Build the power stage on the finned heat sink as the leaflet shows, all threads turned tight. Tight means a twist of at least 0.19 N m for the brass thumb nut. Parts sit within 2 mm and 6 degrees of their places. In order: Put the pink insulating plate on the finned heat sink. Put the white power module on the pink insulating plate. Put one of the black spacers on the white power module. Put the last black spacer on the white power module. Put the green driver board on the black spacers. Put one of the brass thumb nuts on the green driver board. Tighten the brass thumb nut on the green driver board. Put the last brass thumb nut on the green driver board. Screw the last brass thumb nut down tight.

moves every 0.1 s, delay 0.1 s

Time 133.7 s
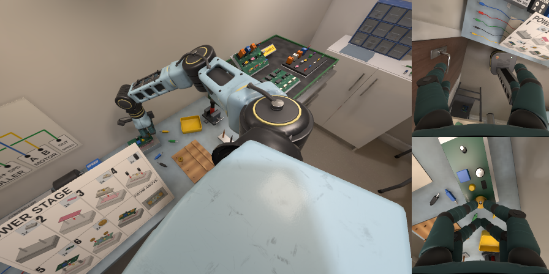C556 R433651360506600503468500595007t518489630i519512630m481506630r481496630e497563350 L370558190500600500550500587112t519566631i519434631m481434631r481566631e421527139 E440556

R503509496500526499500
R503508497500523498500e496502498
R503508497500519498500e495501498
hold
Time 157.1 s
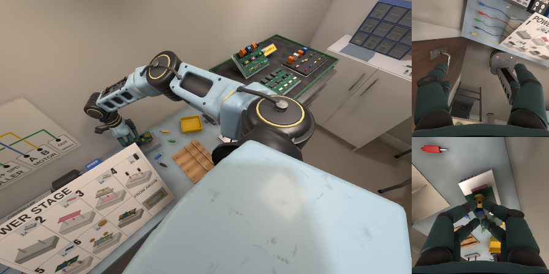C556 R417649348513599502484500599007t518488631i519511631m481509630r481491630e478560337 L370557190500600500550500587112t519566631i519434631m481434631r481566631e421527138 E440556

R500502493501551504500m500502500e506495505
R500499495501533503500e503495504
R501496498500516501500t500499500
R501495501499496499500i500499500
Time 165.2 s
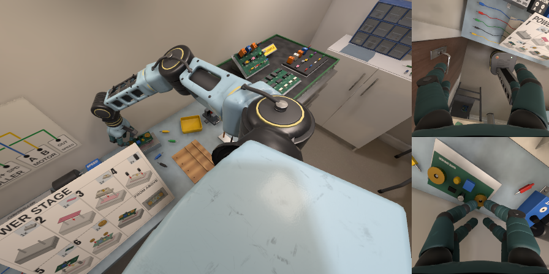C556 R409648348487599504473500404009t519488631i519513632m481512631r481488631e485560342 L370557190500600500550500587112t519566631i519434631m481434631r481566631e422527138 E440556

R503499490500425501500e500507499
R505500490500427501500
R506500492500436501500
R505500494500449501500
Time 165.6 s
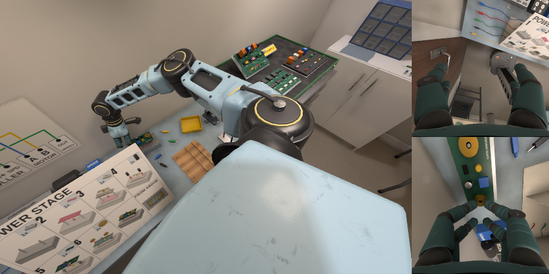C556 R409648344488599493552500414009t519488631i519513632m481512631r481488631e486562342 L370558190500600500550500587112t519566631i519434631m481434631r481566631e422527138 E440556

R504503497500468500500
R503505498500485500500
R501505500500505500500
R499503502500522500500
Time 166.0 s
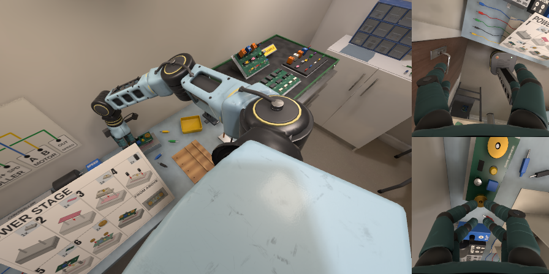C556 R410649343491599489578500437009t519488631i519513632m481512631r481488631e485564341 L370558190500600500550500587112t519566631i519434631m481434631r481566631e422527138 E440556

R498502505500542500500i500499500e498496500
R497502507500558500500
R497502509500569501500
R499502510500573501500t500499501
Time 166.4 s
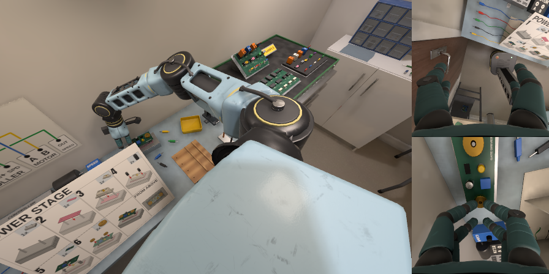C556 R409649345488599494542500409008t518488631i519513631m481512631r481488631e485563342 L370558190500600500550500587112t519566631i519434631m481434631r481566631e421527138 E440556

R501502511500575501500e497493499
R503502511500576501500e493493497
R505502510500576500500e492494495
R507502509500576500500e492496494
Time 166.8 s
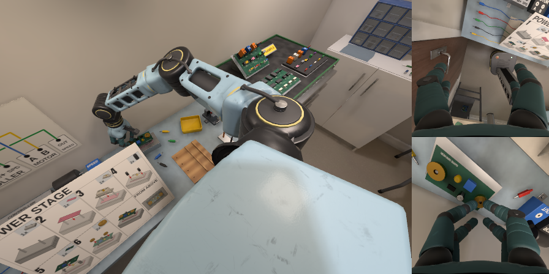C556 R409649348488599505463500407008t518488631i519512631m481512631r481488631e484561342 L370557190500600500550500587112t519566631i519434631m481434631r481566631e421527138 E440556

R509502508500576500500i500501500e490498493
R510502507501576501500e491499493
R511502504501576500500t501499500e489501491
R512502502501576500500e489502491
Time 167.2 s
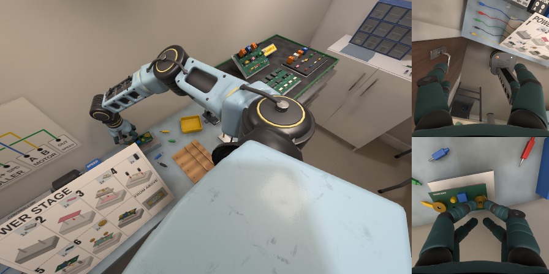C556 R411649351496599512407500464008t518488631i519512631m481512631r481488631e482559340 L370557190500600500550500587112t519566631i519434631m481434631r481566631e422527138 E440556

R512502500501576500500
R512502498501576500500
R511502495501576500500
R510502493501576500500e494506493
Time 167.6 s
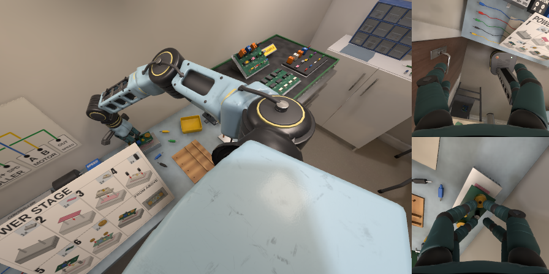C556 R415649351506599512411501545008t519488631i519512631m481512631r481488631e480559338 L370557190500600500550500587112t519566631i519434631m481434631r481566631e422527138 E440556

R508502492501576500500t500499501e493505493
R506502491500576500500i500502501e495504494
R504502490500576502500e499502499
R503502490500574503500e505501504
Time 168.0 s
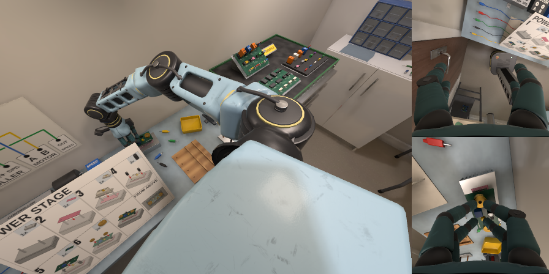C556 R417649348513599503473500596009t518488631i519512631m481512631r481488631e478561337 L370557190500600500550500587112t519566631i519434631m481434631r481566631e421527138 E440556

R501503491501565504500t501498501e505498505
R501502493501552504500i500501501
R501499496501534503500
R501496498
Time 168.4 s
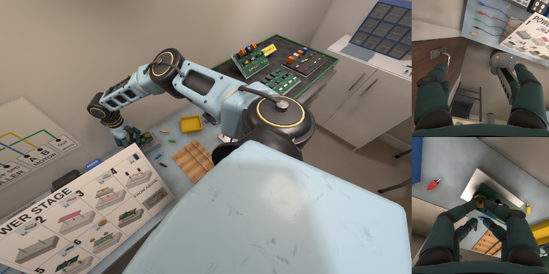C556 R417649345508600497539500592009t519488631i519513631m481512631r481488631e480560339 L370557190500600500550500587112t519566631i519434631m481434631r481566631e421527138 E440556

hold
Rt500499500
Rt499501499i500499499
hold
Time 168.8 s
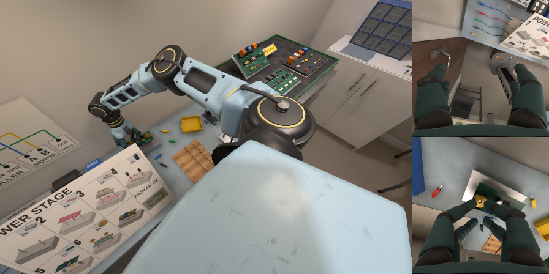C556 R417649344507600496548500587012t519486632i519514632m481512631r481488631e481558339 L370558190500600500550500587112t519566631i519434631m481434631r481566631e422527138 E440556

hold
R501499500
R501499500500498500500
R502499501499489499500
R502499503499476497500
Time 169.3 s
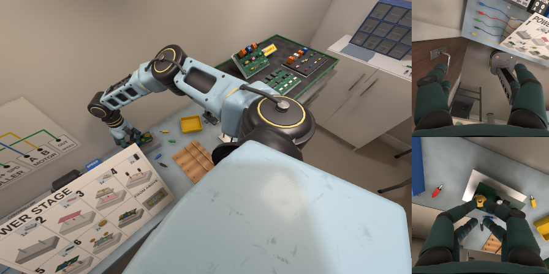C556 R417649344507600496548500588009t518487631i519512631m481512631r481488631e481558340 L370558190500600500550500587112t519566631i519434631m481434631r481566631e422527138 E440556

R502499506499457496500
R502499509499442495500
R501499510500432496500e492503492
R500499510500428498500e494499496
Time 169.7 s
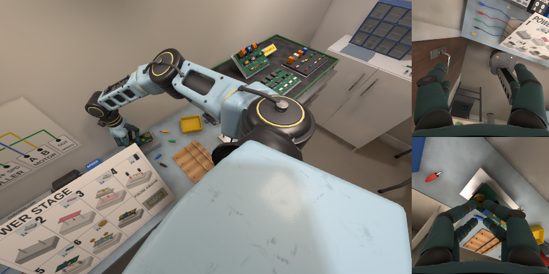C556 R417648346512599499512500599009t518487631i519512631m481512631r481488631e480560338 L370558190500600500550500587112t519566631i519434631m481434631r481566631e422527138 E440556

R498499510500426499500e498497499
R497499509500425500500e500496502
R494499507500425500500
R493499506500425500500
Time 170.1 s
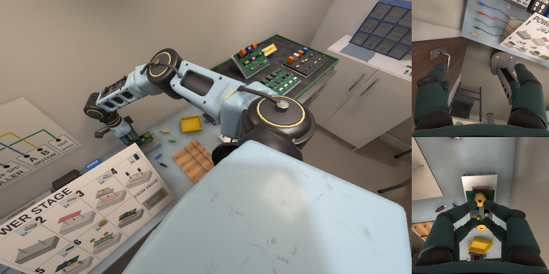C556 R416648349511599508436500577009t518487631i519512631m481512631r481488631e479559337 L370557190500600500550500587112t519566631i519434631m481434631r481566631e422527138 E440556

R492500504501425500500
R491500502500425500500
R491499499500425500500e508501506
R491499497500425500500e507500505
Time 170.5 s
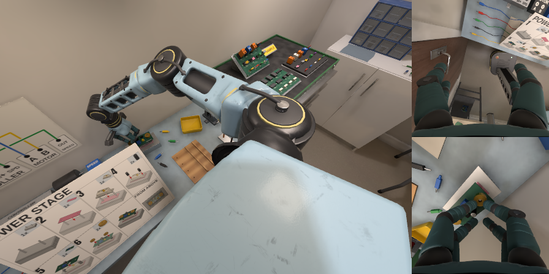C556 R413648351501599514400500505009t518487631i519512631m481512631r481488631e481559339 L370558190500600500550500587112t519566631i519434631m481434631r481566631e422527138 E440556

R492499495500425501500e505500505
R493499494500425501500e507503505
R495499492500425501500e505503504
R497500491500426500500
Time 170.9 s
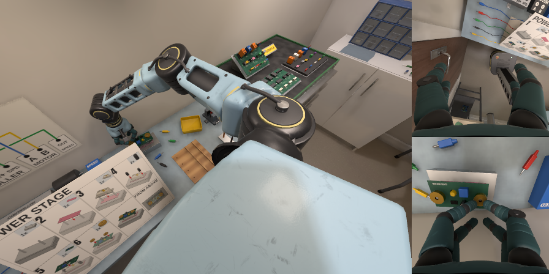C556 R410648349491599510429500429009t518487631i519512631m481512631r481488631e484559341 L370557190500600500550500587112t519566631i519434631m481434631r481566631e422527138 E440556

R499500490500425500500
R501500489500425500500
R503500490500425501500
R505499491500427501500e498507498
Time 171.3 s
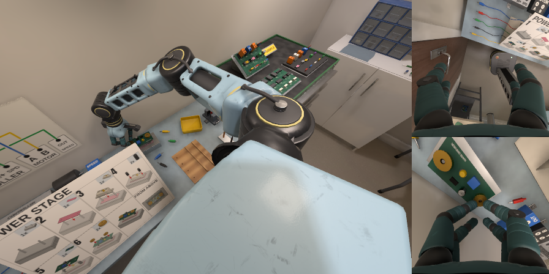C556 R408648346487599499504500400009t518487631i519512631m481512631r481488631e485561342 L370557190500600500550500587112t519566631i519434631m481434631r481566631e422527138 E440556

R506499493500437501500
R506500494500449501500
R504503496500468500500
R503505498500485500500
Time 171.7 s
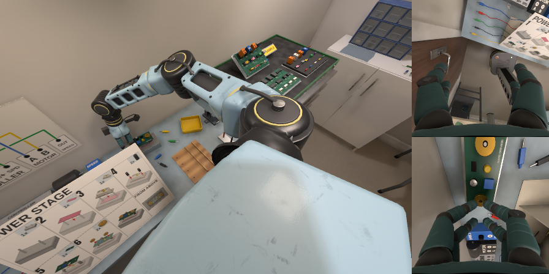C556 R410648343490599491569500428009t518487631i519512631m481512631r481488631e486563342 L370558190500600500550500587112t519566631i519434631m481434631r481566631e422527138 E440556

R501505500500505500500
R499503502500522500500
R498502505500542500500
R497502507500558500500e498495500
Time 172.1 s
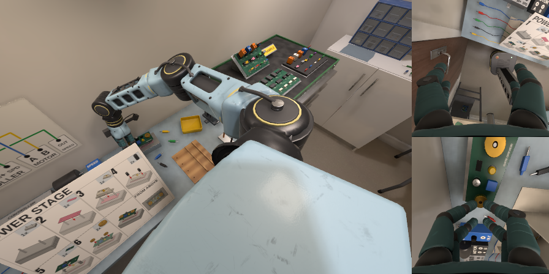C556 R410649343491599490573500431009t518487631i519512631m481512631r481488631e485564342 L370558190500600500550500587112t519566631i519434631m481434631r481566631e422527138 E440556

R498501509500568500500t501500500i500501501e499494501
R499501510500573501500e496491500
R501501511500575501500
R503501511500576501500
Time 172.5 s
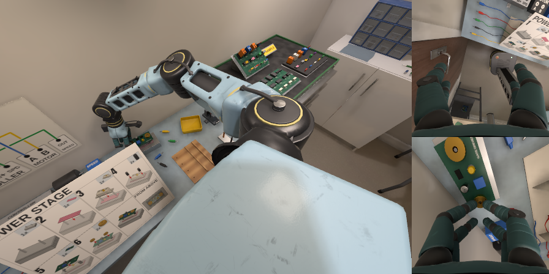C556 R408649346487599498514500401008t519487631i519512630m481512631r481488631e485562342 L370557190500600500550500587112t519566631i519434631m481434631r481566631e422527138 E440556

R505502510500576501500t500500501i500502501
R507502509500576500500e492497494
R508502508501576500500i500502502e490497492
R510502506501576500500e490499492
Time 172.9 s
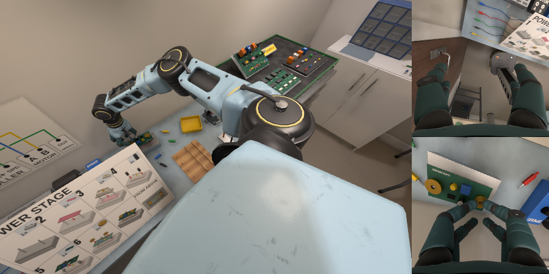C556 R409649349490599508437500423008t519488631i519512631m481512631r481488631e483560341 L370557190500600500550500587112t519566631i519434631m481434631r481566631e421527138 E440556

R511502504501576500500i500502502e489499491
R511502502501576500500i500503501
R512502500501576500500
R512502498501576500500
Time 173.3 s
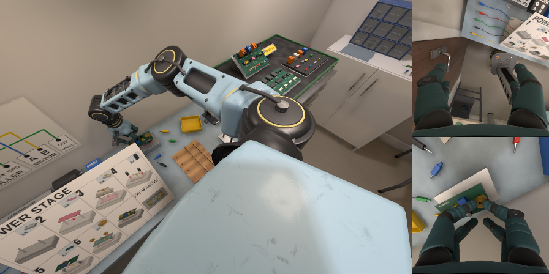C556 R412649351500599513400501494008t519487632i519511631m481512631r481488631e480559339 L370557190500600500550500587112t519566631i519434631m481434631r481566631e421527139 E440556

R511502496501577500500i500504501e492505492
R510502494501577500500t500500499e492504492
R508502493501576500500e494505493
R506502492500576500500e497506495
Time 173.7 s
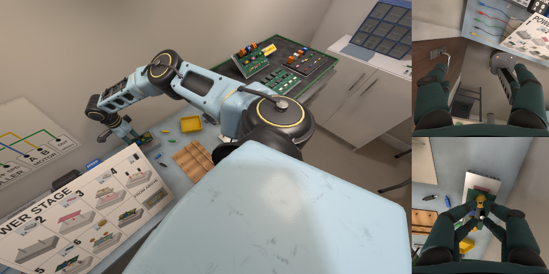C556 R416649349510599509429500570008t519488631i519512631m481512631r481488631e478560337 L370557190500600500550500587112t519566631i519434631m481434631r481566631e421527138 E440556

R505502491500576502500e500503500
R504502490500574503500e505500504
R503502491501565504500e506498506
R502502493501552504500e506497506
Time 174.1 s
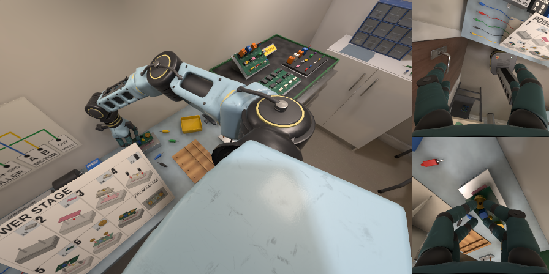C556 R417649346512599500503500600009t519488631i519512631m481512631r481488631e479560337 L370557190500600500550500587112t519566631i519434631m481434631r481566631e422527138 E440556

R502499495501533503500
R502496497500516501500
R503495501499496499500i500503502
R503496504499479498500i500500501
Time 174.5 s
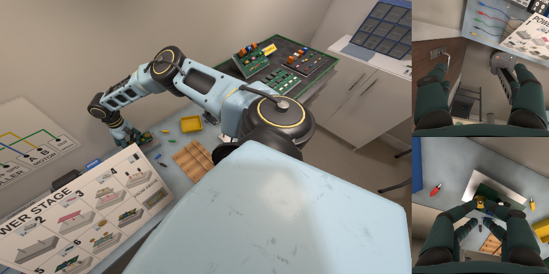C556 R417649344507600497546500589010t519488631i519514631m481512631r481488631e481559339 L370557190500600500550500587112t519566631i519434631m481434631r481566631e422527138 E440556

R503497506499459496500i500498499
R502498508499443495500
R501498509500432496500e491502492
R499499510500427497500e494500494
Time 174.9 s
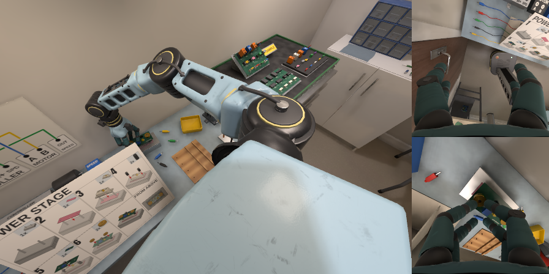C556 R417648346512599499512500599010t519488631i519513632m481512631r481488631e480560338 L370557190500600500550500587112t519566631i519434631m481434631r481566631e422527138 E440556

R498499510500426499500e498497499
R496500509500425499500e502499501
R494500507500425500500e503498503
R493499506500425500500e503497504
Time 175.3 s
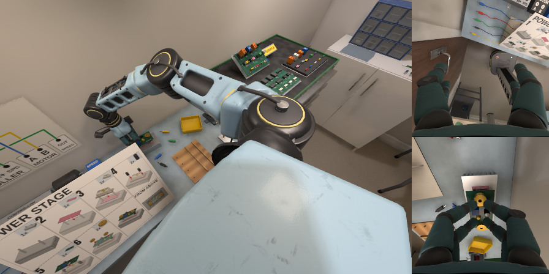C556 R416648349511599509436500577009t519488631i519513631m481512631r481488631e479559337 L370557190500600500550500587112t519566631i519434631m481434631r481566631e422527138 E440556

R492499504500425500500
R491499502500425500500
R491500499500425500500
R492500497500425500500e508503506
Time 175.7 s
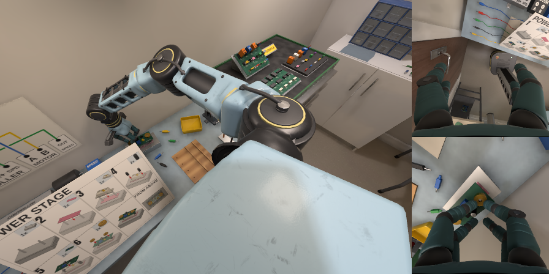C556 R413648351501599514400500505009t519488631i519513631m481512631r481488631e481558339 L370557190500600500550500587112t519566631i519434631m481434631r481566631e422527138 E440556

R492499495500425501500e506500505
R493499494500425501500
R495499492500426501500
R497500491500426500500
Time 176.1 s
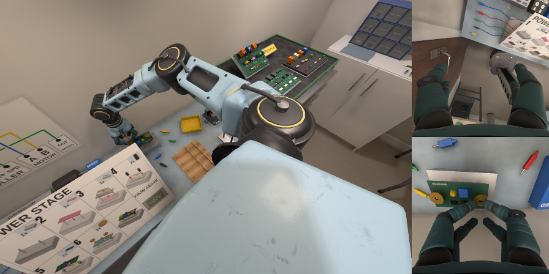C556 R410648349490599510429500429009t519488631i519513631m481512631r481488631e483559341 L370557190500600500550500587112t519566631i519434631m481434631r481566631e422527138 E440556

R499500490500425500500
R501500490500425500500e502508500
R503499490500425501500e501507500
R505499491500427501500e498506498
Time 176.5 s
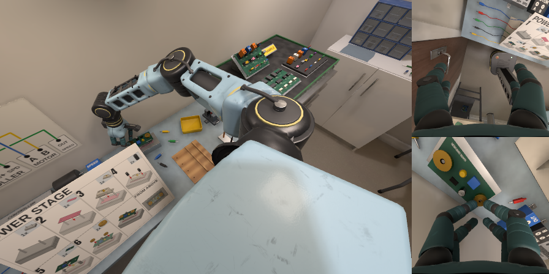C556 R408648346487599499504500400009t519488631i519513631m481512631r481488631e485561342 L370558190500600500550500587112t519566631i519434631m481434631r481566631e422527138 E440556

R506499492500436501500
R505499494500449501500
R504500496500468500500
R503500498500483500500
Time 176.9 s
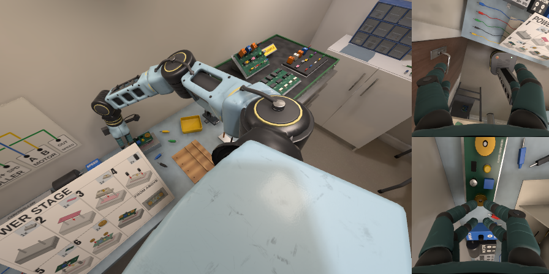C556 R410648343490599491569500428009t519488631i519513631m481512631r481488631e486563342 L370557190500600500550500587112t519566631i519434631m481434631r481566631e422527138 E440556

hold
hold
R501499500
hold
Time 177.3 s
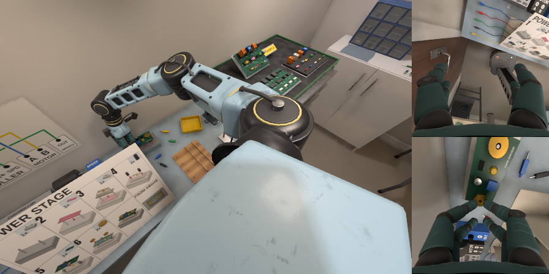C556 R410648343492599489579500439009t519488631i519513631m481512631r481488631e485563342 L370558190500600500550500587112t519566631i519434631m481434631r481566631e422527138 E440556

hold
R501502500
R501505500500502500500
R500505501500512500500
R499503502500524500500
R498502504500543500500e499497500
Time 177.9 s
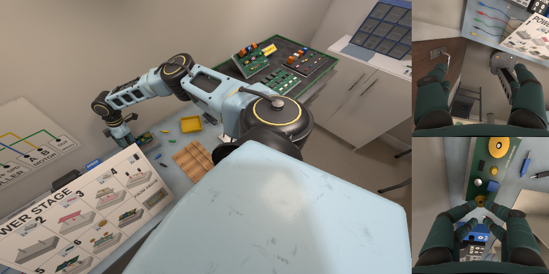C556 R410649343491599489577500437009t519488631i519513631m481512631r481488631e485564341 L370557190500600500550500587112t519566631i519434631m481434631r481566631e422527138 E440556

R497502507500558500500e498494500
R498502509500568501500
R499501510500573501500t500500501i500501501
R501501510500575501500
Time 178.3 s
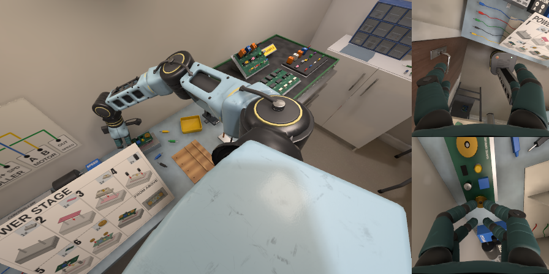C556 R408650345487599496533500406009t519487631i519512630m481512631r481488631e485562342 L370558190500600500550500587112t519566631i519434631m481434631r481566631e421527138 E440556

R503501511500575500500e493494496
R505502510500575500500i500501501e493495495
R507502509500576500500e492496494
R509502507501576501500i500501501e492497494
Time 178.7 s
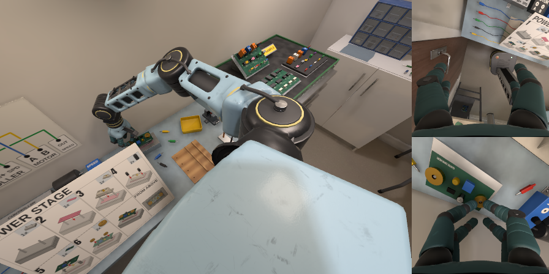C556 R409650349488599506454500411008t518488631i519512631m481512631r481488631e484560341 L370558190500600500550500587112t519566631i519434631m481434631r481566631e421527138 E440556

R510502506501576501500e489497492
R511502504501576500500
R512502502500576500500i500502501
R512502500500576500500
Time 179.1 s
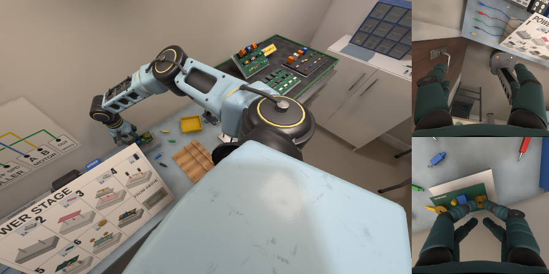C556 R411650351497599513403500475008t518487631i519512631m481512631r481488631e481559340 L370557190500600500550500587112t519566631i519434631m481434631r481566631e421527138 E440556

R512502498500576500500
R511502495501576500500t501500499e492505492
R510502493501576500500i500503501e493504493
R508502492501576499500e491504491
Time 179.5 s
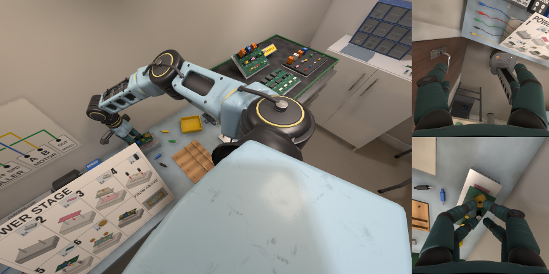C556 R415650350507599511416500554009t518487631i519512631m481512631r481488631e479560338 L370558190500600500550500587112t519566631i519434631m481434631r481566631e421527138 E440556

R507502491500576500500
R506502490499576501500t500501500m500494498
R505503488500574504500i500500499m500490497
R502502490500564504500i500499499e506497505
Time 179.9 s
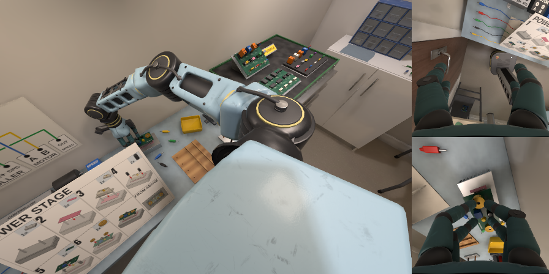C556 R417650347513599502483500599011t519487630i519514632m481519633r481488631e478561337 L370557190500600500550500587112t519566631i519434631m481434631r481566631e422527138 E440556

R501502493501551504500i500498499m500498499e507496506
R500499496501533503500t500500501e503495504
R501496498500516501500i500498500
R502495501499496499500
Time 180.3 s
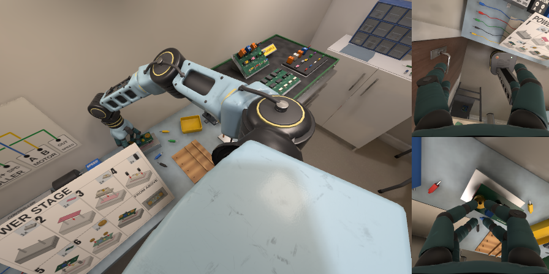C556 R417650345508600497543500590009t519488630i519514631m481512631r481488631e480559339 L370557190500600500550500587112t519566631i519434631m481434631r481566631e421527138 E440556

R503495504499478498500t500499500i500499500
R503496506499458496500
R502498508499443495500
R501499509500433496500e490502491
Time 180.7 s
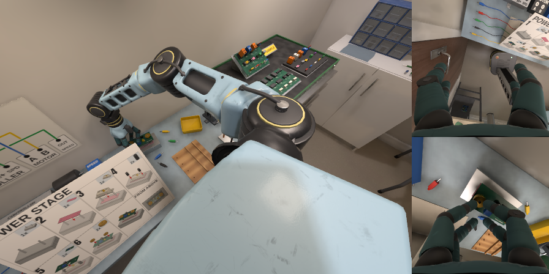C556 R417649345510599497528500596008t519488631i519512631m481512631r481488631e480559338 L370557190500600500550500587112t519566631i519434631m481434631r481566631e422527138 E440556

R499500509500428498500
R498499510500426499500
R496499509500425499500
R494499507500425500500e503498503
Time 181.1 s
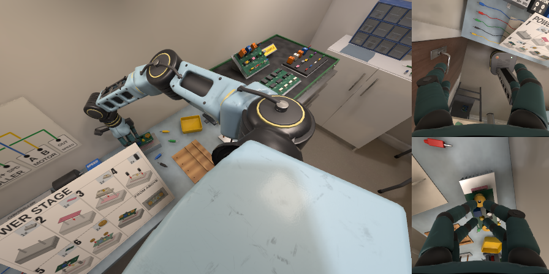C556 R417648348512599506454500589009t519487631i519512631m481512631r481488631e479560337 L370557190500600500550500587112t519566631i519434631m481434631r481566631e422527138 E440556

R493499506500425500500e504497504
R492499504500425500500e506497505
R491499502500425500500e506498505
R491500499500425500500e507499505
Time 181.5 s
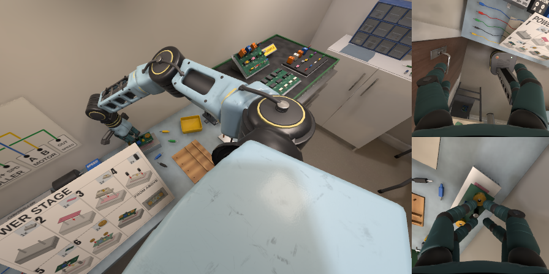C556 R414648351504599513403500525009t519487631i519512631m481512631r481488631e480559339 L370557190500600500550500587112t519566631i519434631m481434631r481566631e422527138 E440556

R492500497500425501500
R492500495500425501500
R494499494500425501500
R495499492500425500500e505505503
